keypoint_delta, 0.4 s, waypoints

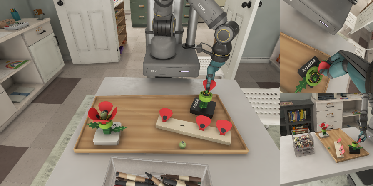R 265 402 583, -24 84 -49, 32 54 78, 0, tips 13 33 104, 17 43 105, 3 42 105. Base. Camera 518, -3 59 81, 100 5 0

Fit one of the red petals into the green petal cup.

R498506496499499500499499500t500512496i499493497m501496498 B500500500
